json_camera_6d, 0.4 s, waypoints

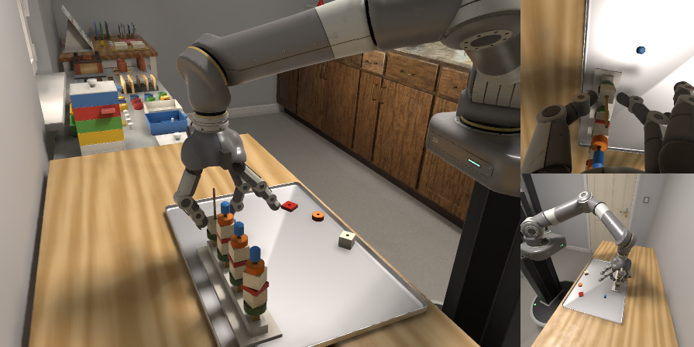R -86 77 797, -1 90 44, 87 -21 44, 33, tips 0 -29 176, 30 115 165, 0 27 178, -30 114 165. Base. Camera 519, 1 -90 -44
{"arm": {"position": [-0.086, 0.077, 0.797], "rotation": [-0.488, -0.385, 0.783, 0.873, -0.210, 0.441], "gripper": 0.033, "thumb": [0.000, -0.029, 0.176], "index": [0.030, 0.115, 0.165], "middle": [0.000, 0.027, 0.178], "ring": [-0.030, 0.114, 0.165]}, "base": [0.000, 0.000, 0.000]}

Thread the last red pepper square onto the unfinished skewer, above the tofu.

{"arm": {"position": [-0.085, 0.000, 0.771], "rotation": [-0.488, -0.385, 0.783, 0.873, -0.208, 0.442], "gripper": 0.038, "thumb": [0.000, -0.031, 0.176], "index": [0.030, 0.124, 0.157], "middle": [0.000, 0.029, 0.178], "ring": [-0.030, 0.124, 0.157]}, "base": [0.000, 0.000, -0.001]}
